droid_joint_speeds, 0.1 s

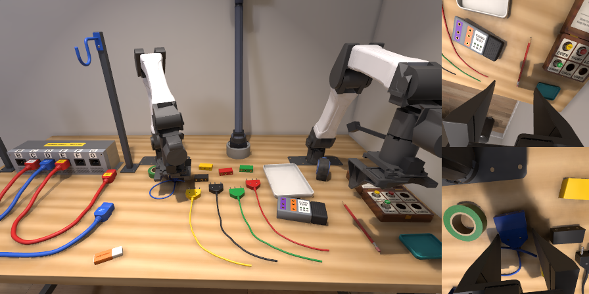R joints 25 -8 138 54 89 18, 186 -224 13, -8 -3 -100, -13 99 -2, 62. L joints -2 23 73 82 86 3, 399 295 137, 4 -7 -100, -8 99 -7, 75. Camera 860 -32 477, -89 -4 -46, -4 100 -2

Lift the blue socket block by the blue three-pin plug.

[0.00, -0.01, 0.01, 0.00, 0.01, 0.00, 0.50, 0.00, 0.00, 0.00, 0.00, 0.00, 0.00, 0.00]
